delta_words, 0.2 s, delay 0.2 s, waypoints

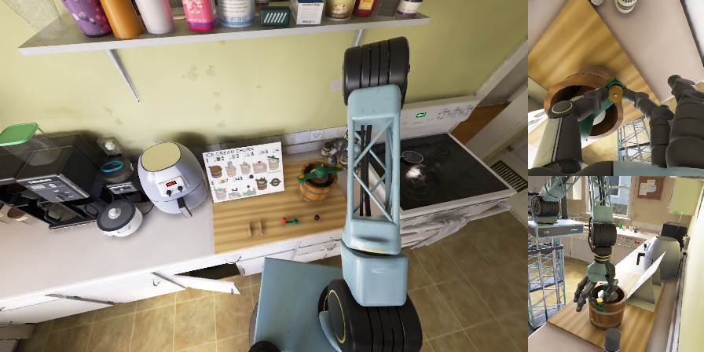R 407 811 689, 0 100 0, 87 0 -50, 22, tips 0 -24 175, 30 94 176, 0 21 177, -30 94 176. Camera 1027, 0 80 60, 100 0 0

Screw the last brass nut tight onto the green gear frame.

R left 2 up 1 away 1 cw 4 close 15t500525489i500500500m500460478r500500500
